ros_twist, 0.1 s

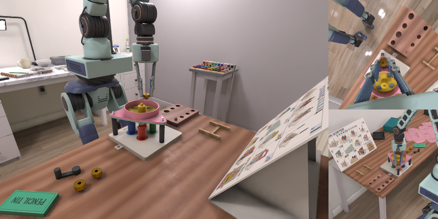R 390 -12 925, 0 0 -100, 66 75 1, 27. Base. Camera 895 -495 1153, -59 70 -40, 76 65 2

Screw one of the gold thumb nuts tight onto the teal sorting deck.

twist: {linear: {x: 0.000, y: 0.000, z: 0.000}, angular: {x: 0.00, y: 0.00, z: 0.00}}
gripper: {position: 0.021}
cmd_vel: {linear: {x: 0.000, y: 0.000}, angular: {z: 0.00}}
